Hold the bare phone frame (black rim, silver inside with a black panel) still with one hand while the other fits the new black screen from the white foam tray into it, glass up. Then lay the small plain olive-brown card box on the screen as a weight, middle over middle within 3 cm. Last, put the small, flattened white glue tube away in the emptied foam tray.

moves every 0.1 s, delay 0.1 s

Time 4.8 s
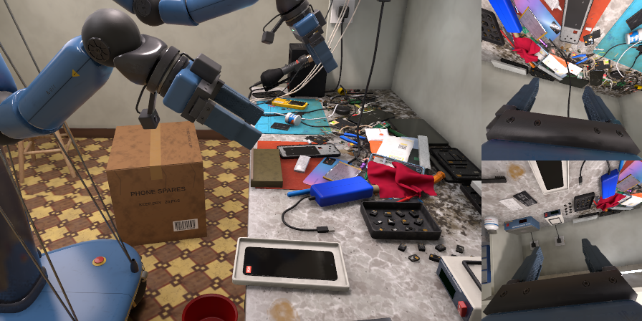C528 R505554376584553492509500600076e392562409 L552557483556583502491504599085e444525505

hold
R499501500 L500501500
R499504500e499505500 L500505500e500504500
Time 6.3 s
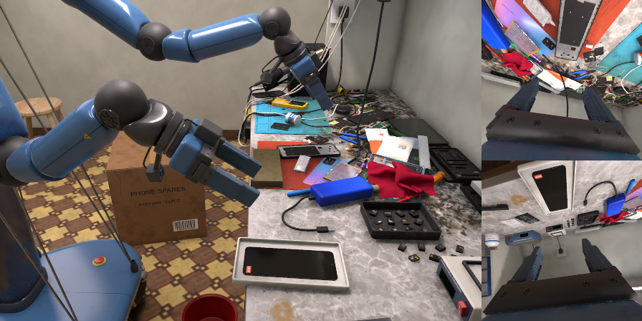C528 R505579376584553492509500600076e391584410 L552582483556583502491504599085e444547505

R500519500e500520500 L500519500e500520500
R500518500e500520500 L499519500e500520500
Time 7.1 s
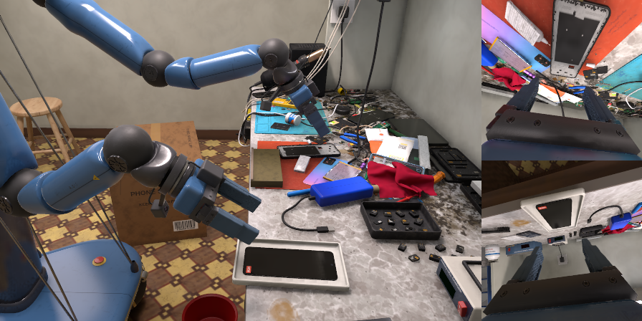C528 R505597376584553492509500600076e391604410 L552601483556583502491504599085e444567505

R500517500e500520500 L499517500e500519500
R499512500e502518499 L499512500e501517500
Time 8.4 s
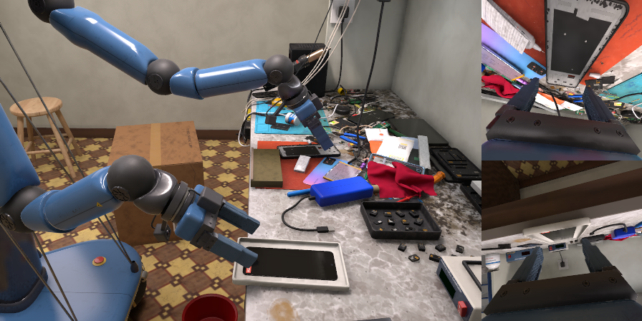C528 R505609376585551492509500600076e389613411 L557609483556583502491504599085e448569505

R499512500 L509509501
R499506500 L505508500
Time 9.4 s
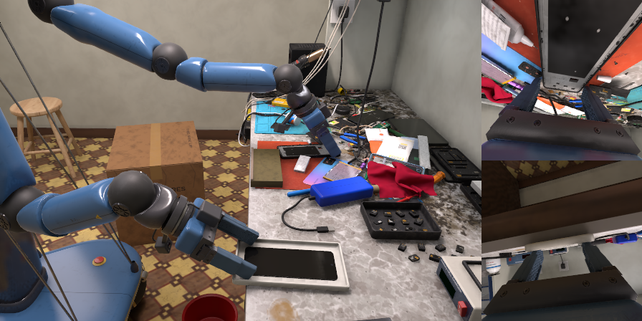C528 R505614376586550492509500600076e386613412 L562615484556583502491504599075e452560505

hold
hold
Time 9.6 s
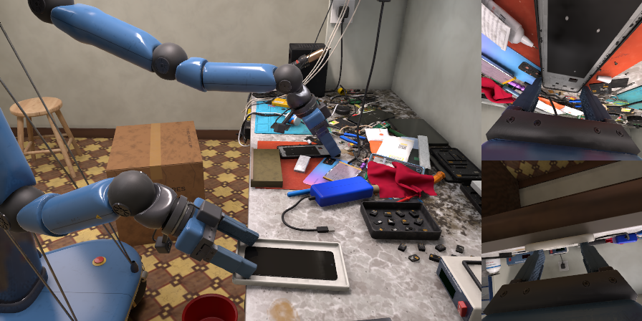C528 R505614376586550492509500600069e386613412 L562615484556583502491504599075e452560505

hold
hold
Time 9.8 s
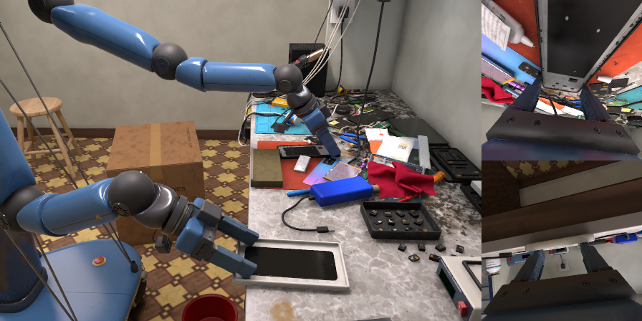C528 R505614376586550492509500600069e386613412 L562615484556583502491504599075e452560505

hold
hold
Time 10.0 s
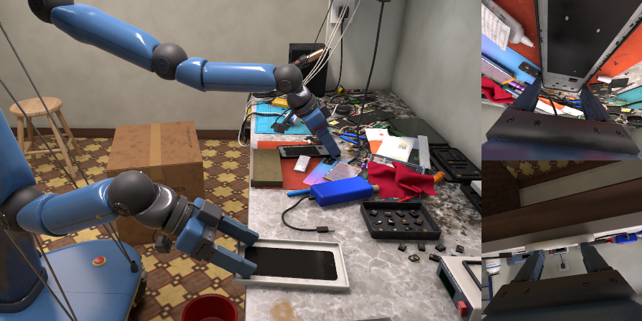C528 R505614376586550492509500600069e386613412 L562615484556583502491504599075e452560505

hold
R500494500
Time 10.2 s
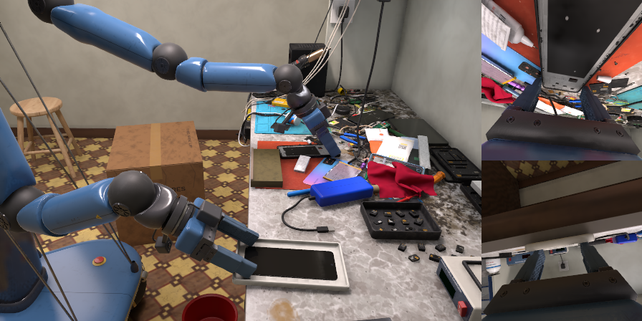C528 R505614376586550492509500600069e386613412 L562615484556583502491504599075e452560505

R500485501
R501474507
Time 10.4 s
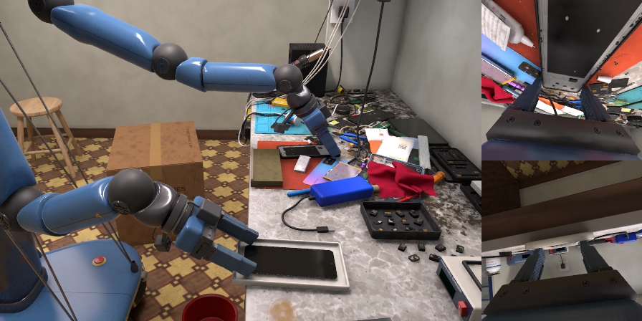C528 R504612376586550492509500600069e386613412 L562615484556583502491504599075e452560505

R501469516
R502478531500498500500
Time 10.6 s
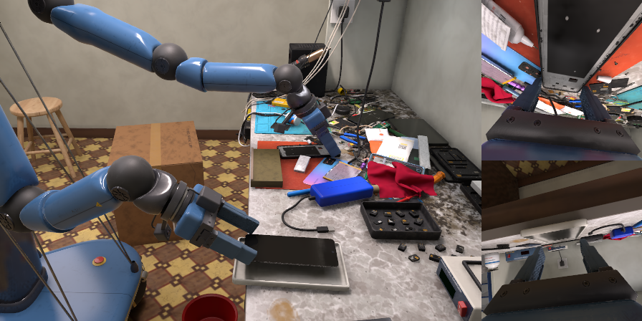C528 R505604380586551492509500600069e389613411 L562615484556583502491504599075e452560505

R504492546500496500500
R504499552500496499500
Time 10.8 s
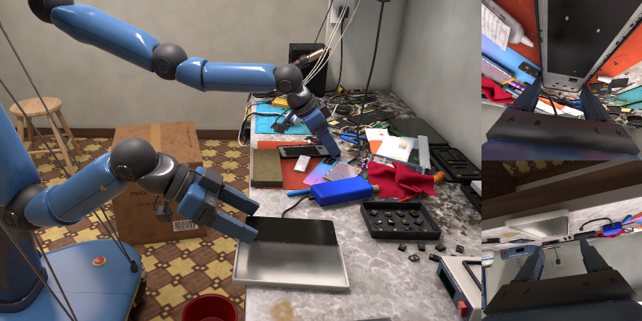C528 R505602387586551494507500600069e390613412 L562615484556583502491504599075e452560505

R504500552500497499500
R504501552500497500500
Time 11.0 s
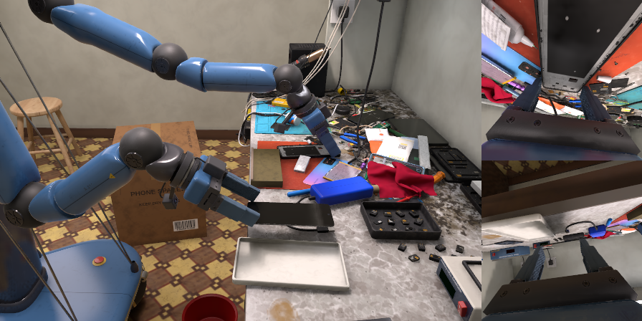C528 R507602401586550496505500600069e388613416 L562615484556583502491504599075e452560505

R504501552500496500500
R504501552500496500500
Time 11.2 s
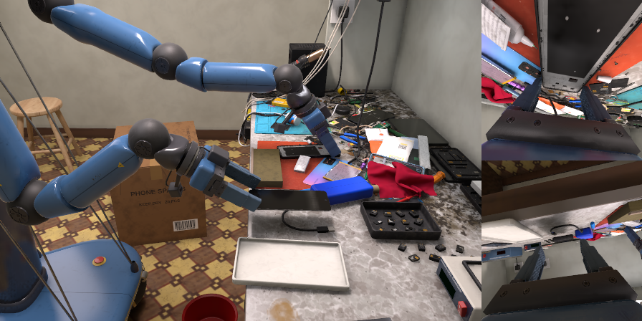C528 R508602410586550497503501600069e388613418 L562615484556583502491504599075e452560505

R503501552501496500500
R503501552501496500500
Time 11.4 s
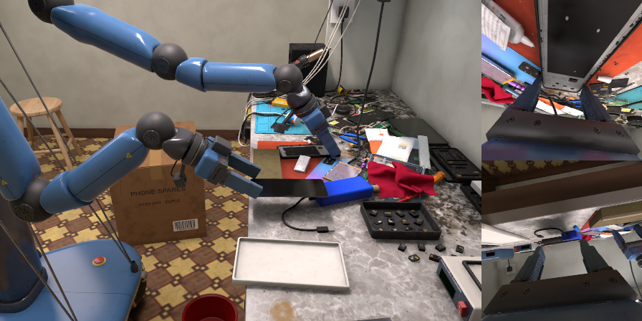C528 R509603425586551501499500600069e389613421 L562615484556583502491504599075e452560505

R504501552500497500500
R504501552500497500500
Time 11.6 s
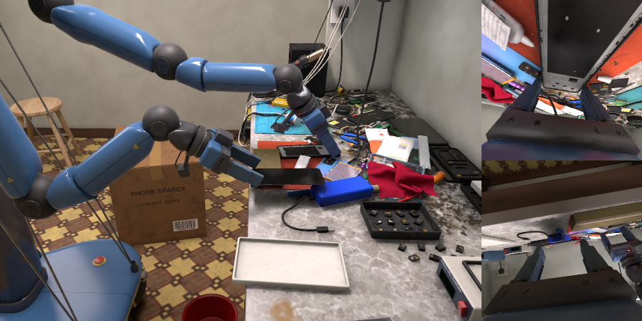C528 R509603433586551502497500600069e389613423 L562615484556583502491504599075e452560505

R504501551500496500500
R504502547500496500500
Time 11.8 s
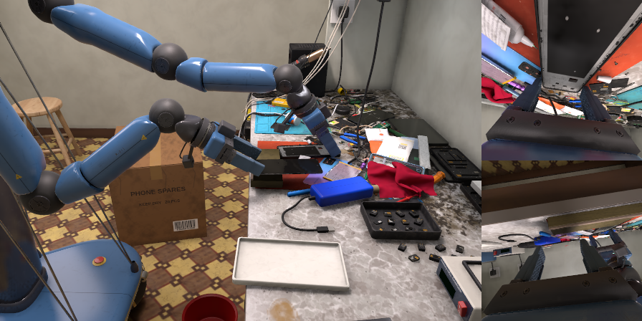C528 R511603445586551504495500600069e391612426 L562615484556583502491504599075e452560505

R504503542
R504503538
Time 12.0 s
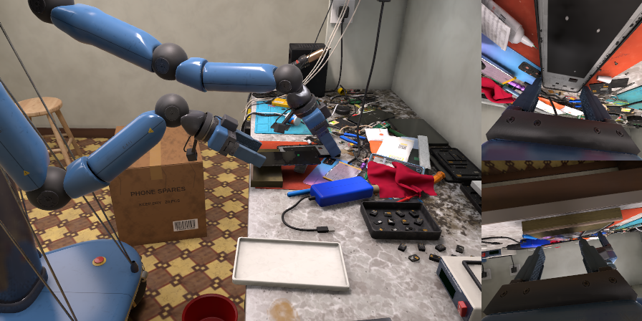C528 R512604455586551506493500600069e394612429 L562615484556583502491504599075e452560505

R504504535500499501500
R506504535
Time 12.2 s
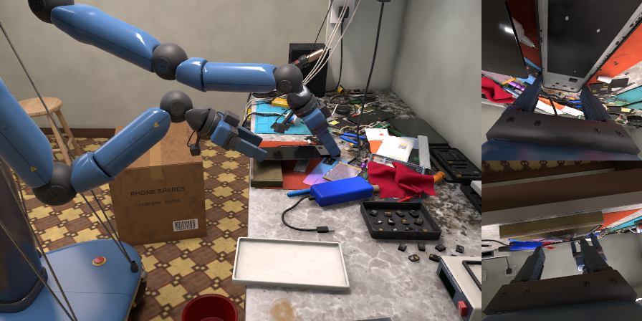C528 R513605464586551506493500600069e396611432 L562615484556583502491504599075e452560505

R506505533
R505505527
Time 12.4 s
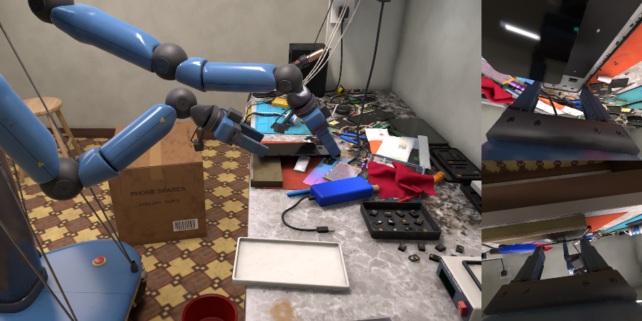C528 R514606471585551506492501600069e398609435 L562615484556583502491504599075e452560505

R503503520500500501500
R502502511
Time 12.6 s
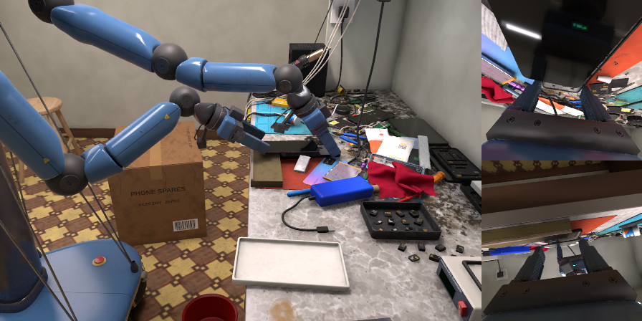C528 R516607477585552506492501600069e400608438 L562615484556583502491504599075e452560505

R501500505
hold
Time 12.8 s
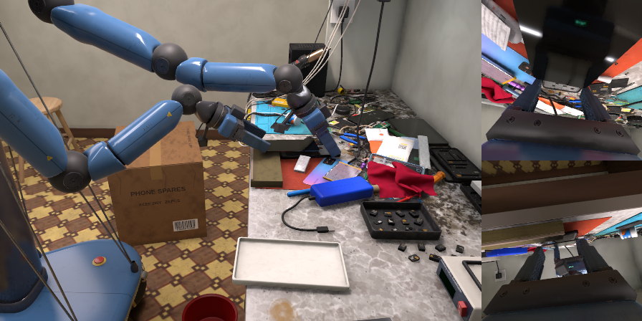C528 R516607479585552506492500600069e401607439 L562615484556583502491504599075e452560505

R500500500
hold
R500500500
hold
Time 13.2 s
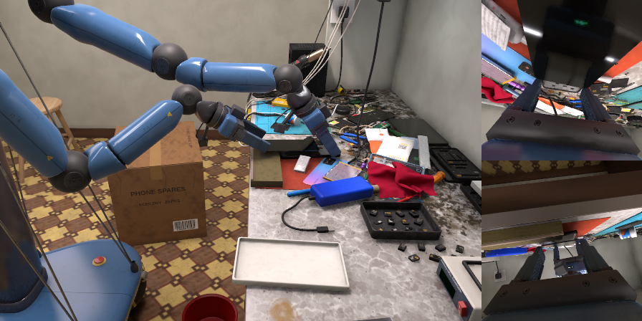C528 R516607479585552506492500600069e401607439 L562615484556583502491504599075e452560505

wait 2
R506501502500499500500
R511501505
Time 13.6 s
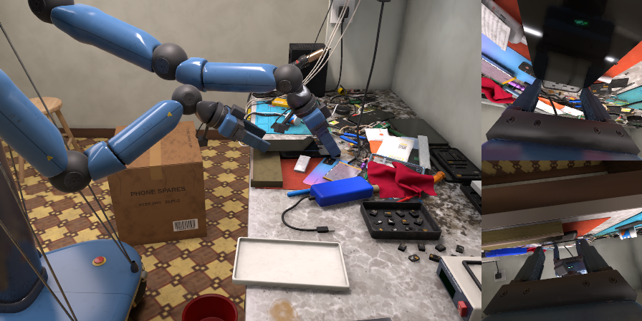C528 R516607479585552507492500600069e401607439 L562615484556583502491504599075e452560505

R514502504500499501500
R515502503
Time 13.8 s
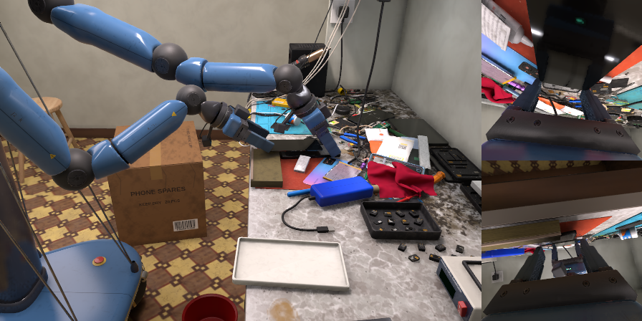C528 R520608480584553507491500600069e405605441 L562615484556583502491504599075e452560505

R515501502
R516501503
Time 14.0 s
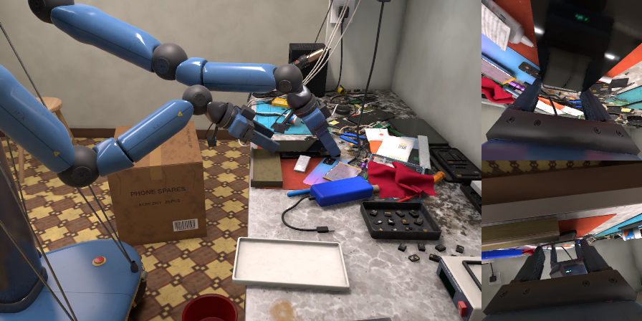C528 R523608481584553508491500600069e406604441 L562615484556583502491504599075e452560505

R515501502
R513501501
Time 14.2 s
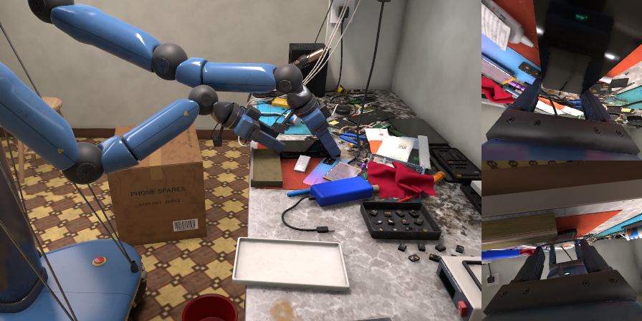C528 R526609481584553508491500600069e409603442 L562615484556583502491504599075e452560505

R509501501
R506502500
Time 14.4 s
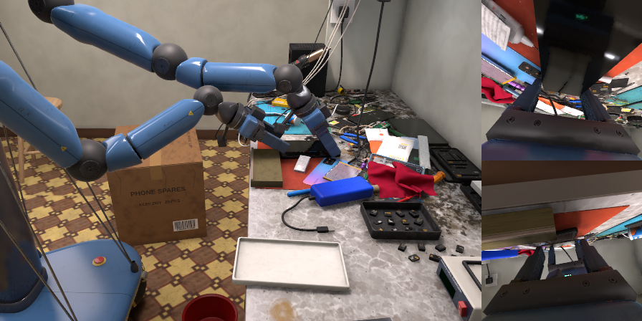C528 R529609482584553508491500600069e412601443 L562615484556583502491504599075e452560505

R503503500
R500504500
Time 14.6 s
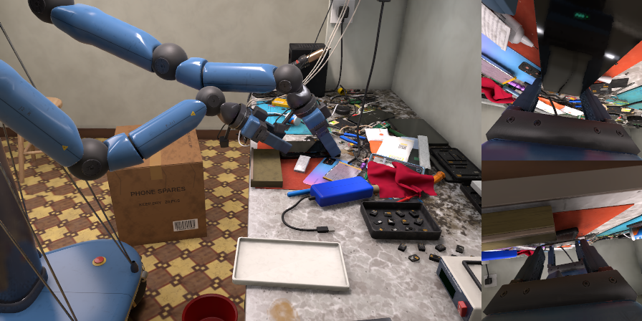C528 R530610481584553508491500600069e412601443 L562615484556583502491504599075e452560505

R500504500
R500503500
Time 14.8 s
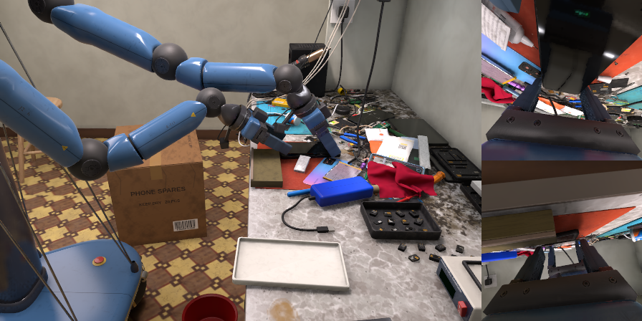C528 R530611481584553508491500600069e412601443 L562615484556583502491504599075e452560505

R501501500500501500500
R501501500
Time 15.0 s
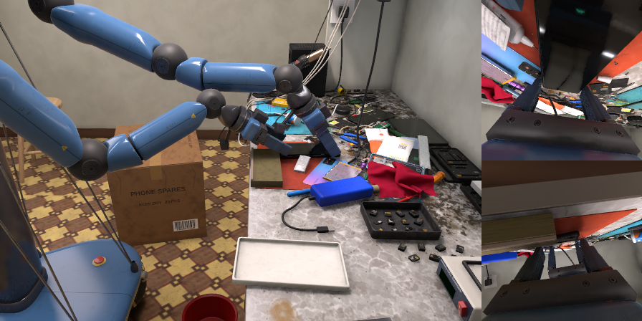C528 R530611481584553507491500600069e412601443 L562615484556583502491504599075e452560505

R501502500499500500500
R501502500497500499500
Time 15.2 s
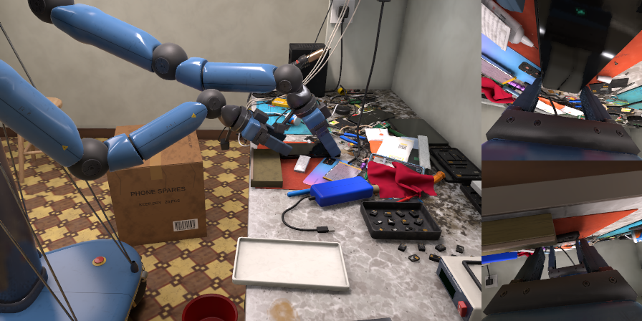C528 R530611481585553507492501600069e412601443 L562615484556583502491504599075e452560505

R500502500497500499500
R500501500498500499510
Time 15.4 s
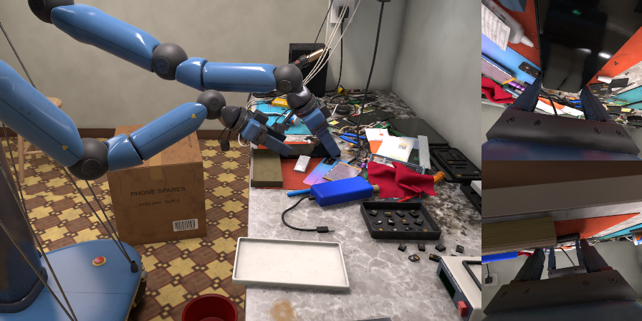C528 R531612481585552505492503600069e412601443 L562615484556583502491504599075e452560505

R500501500499500500507
hold
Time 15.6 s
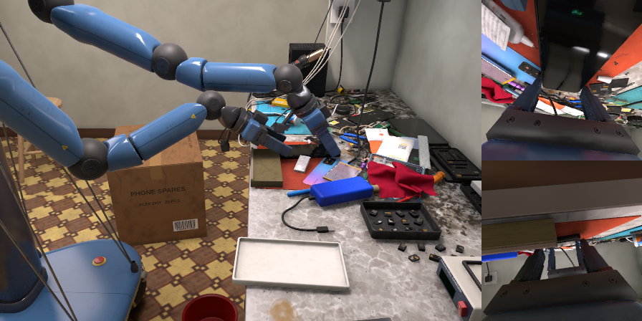C528 R531612481585552505492504600069e412601443 L562615484556583502491504599075e452560505

hold
hold
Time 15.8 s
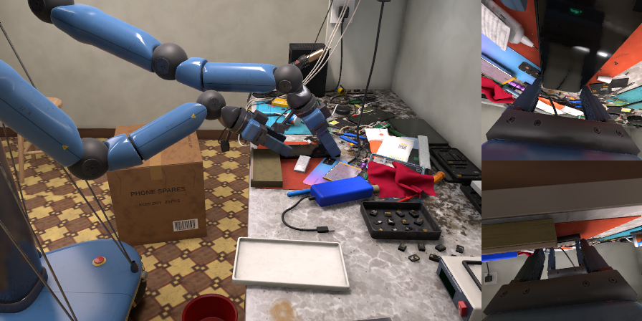C528 R531612481585552505492504600071e412601443 L562615484556583502491504599075e452560505

hold
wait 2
R496495498
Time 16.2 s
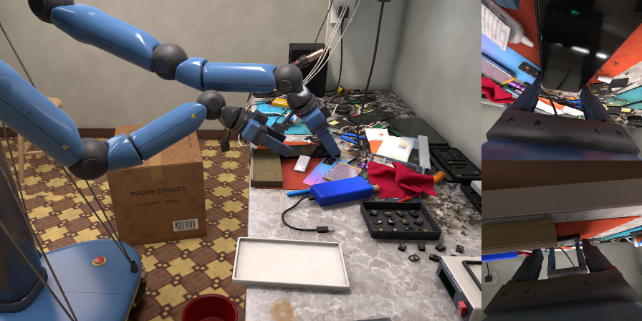C528 R531612481585552505492504600076e412601443 L562615484556583502491504599075e452560505

R491490496500500500497 L500501500500500501510
R487488491500500500497 L500501500500500500509
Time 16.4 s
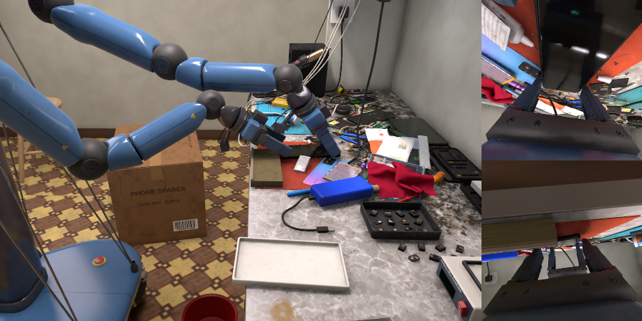C528 R529611481585552505492505600076e410602443 L562615484556583502491504599075e453559505

R484489483
R484490470
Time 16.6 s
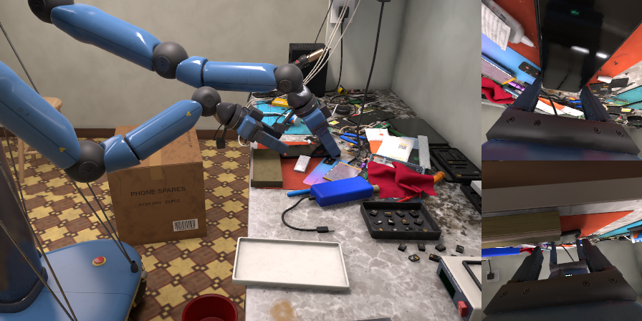C528 R527609479585552505492505600076e409603442 L562615484556583502491504599075e452560505

R487491461499498501490 L500498500
R496493461497490507500 L497491500
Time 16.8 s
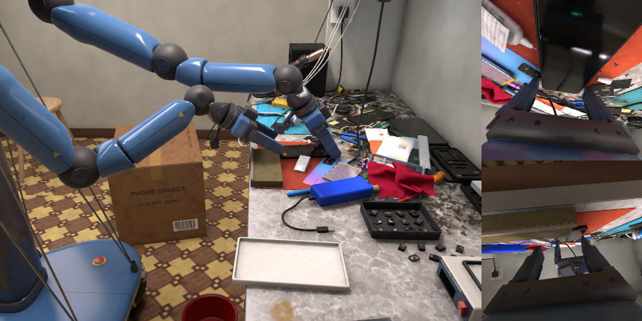C528 R522606471585553505491505599066e404606436 L562615484556583502491504599084e452560505

R505495464495481513493 L494484499
R512494463493477515500 L489478496500503501500
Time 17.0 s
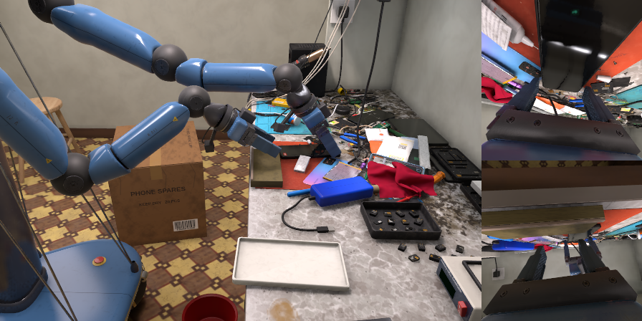C528 R521605464582557509484506599063e405606434 L561613484556583502491504599084e451562505

R515495460492475516493 L482476492501509501500
R515494459493474517500 L478483488502520502500
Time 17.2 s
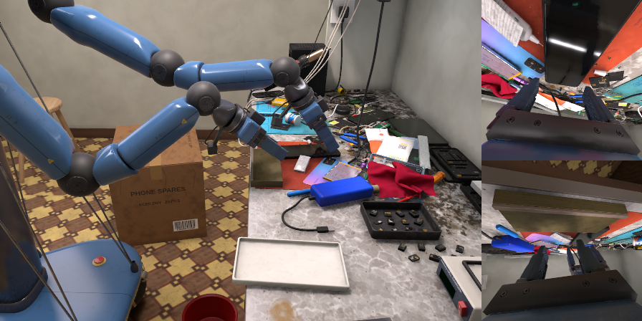C528 R524604456572566520467508594056e413603430 L559609483556583501493504600084e450566505

R514493459493475516495 L475493484504530503500
R512493464493479514500 L473498482505535504500
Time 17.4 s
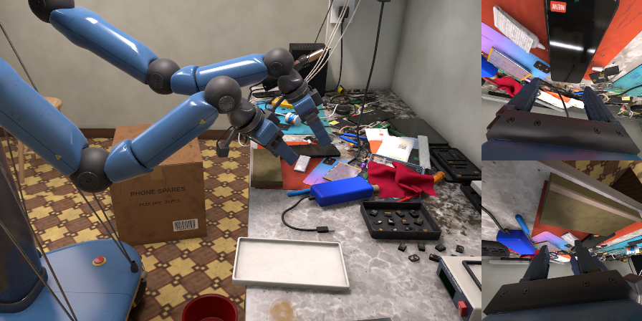C528 R527603447558576530447507585049e423596424 L554604481555584494507502600084e447571506

R509494471495483512500 L471499481505536504503
R506495478496487508500 L470499481504536504500
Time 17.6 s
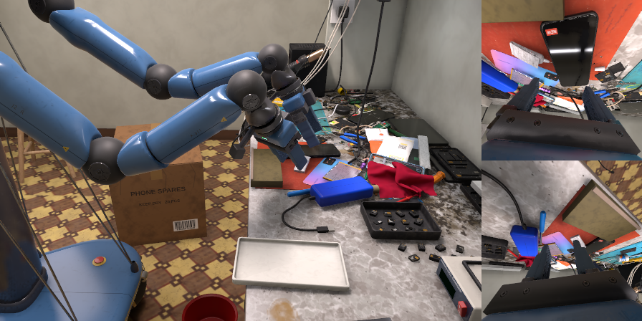C528 R530601438543583534433504574044e433588419 L548604477549585484533499595084e445575507

R504496485497491505500 L469499482504536504500
R502498492498496503500 L468499482505536504500
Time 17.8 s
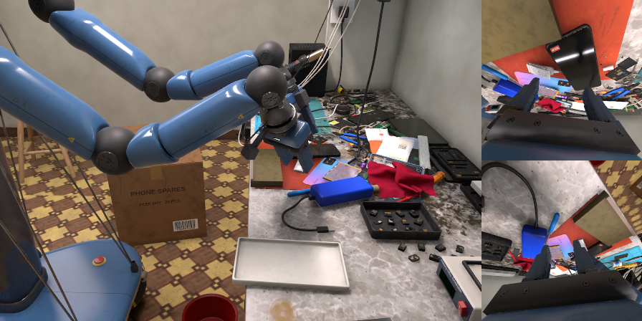C528 R531600432532587536424501565044e440579415 L539604472539588472563497578086e443577508

R500499498499499501497 L468499482505536504500
R500500500500500500500 L468499483504536504500
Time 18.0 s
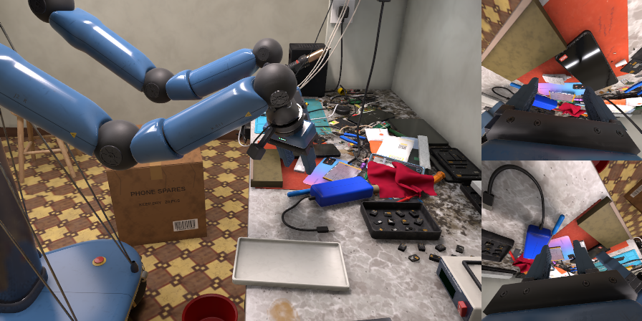C528 R532600431530588536423500564044e440578415 L534604469531590468577496563087e443577508

L468499484504536504500
L472499486504535504500
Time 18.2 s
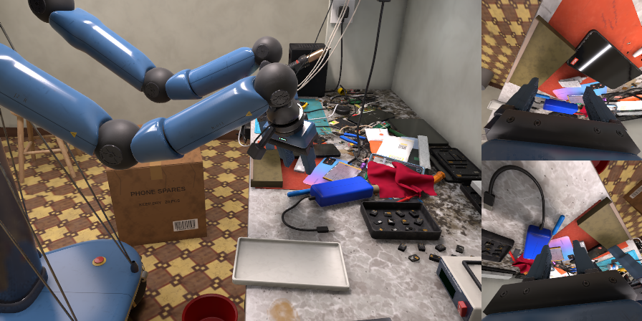C528 R532600431530588536423500563041e441578415 L527604465519591464592497540087e443577507

L478500489504531503500
L483504493503520502500
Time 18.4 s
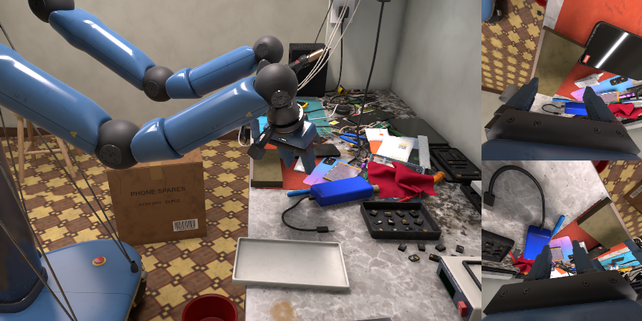C528 R532600431530588536423500563041e441578415 L520603462507593464599498513087e444575506

L488507494501508501500
L493507497
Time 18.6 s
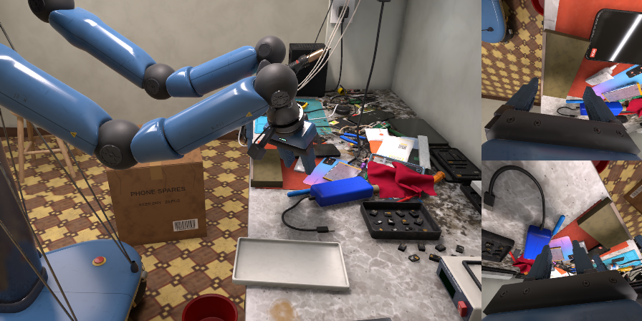C528 R532600431530588536423500563041e441578415 L516605460499594466600500495087e444574504

L498505499500500500500
hold
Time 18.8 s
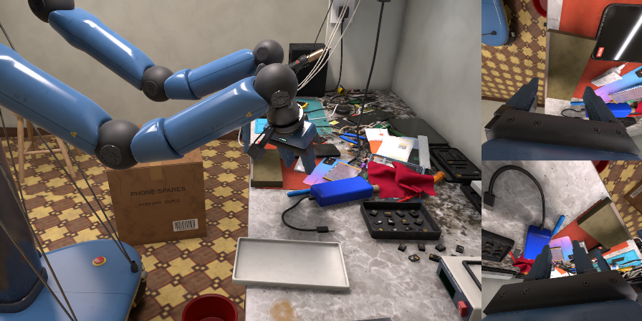C528 R532600431530588536423500564041e441578415 L515606459498594466600500494087e444575504

hold
hold
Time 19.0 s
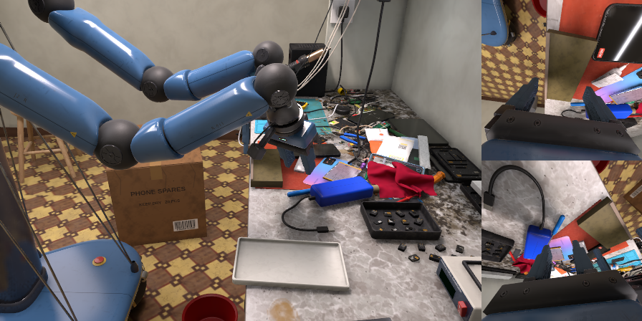C528 R532600431530588536423500564041e441578415 L515607459498594466600500494087e443575504

L500505501
L500510502500499500500
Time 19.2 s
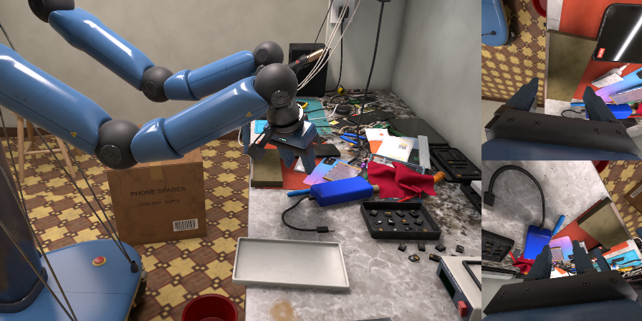C528 R532600431530588536423500564041e441578415 L515607459498594466600500495087e443575504

L500512502
L500512502
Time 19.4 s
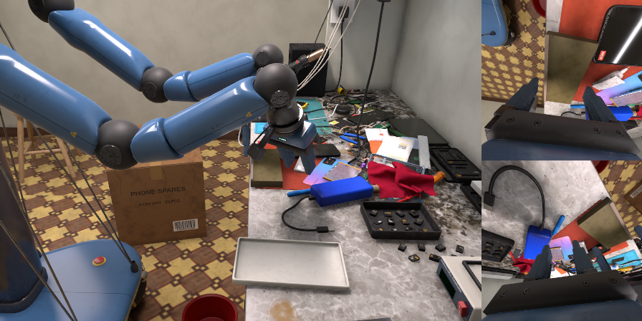C528 R532600431530588536423500564041e441578415 L515609460498594466600500495087e443576504

L500510501
L500506500500500500484
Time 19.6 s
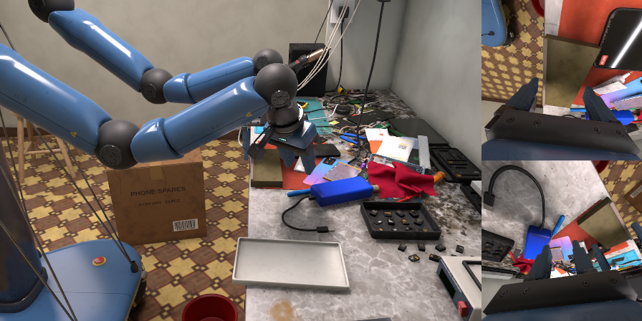C528 R532600431530588536423500564041e441578415 L515612460498594466600500495087e442577505

L500504500
L500503500
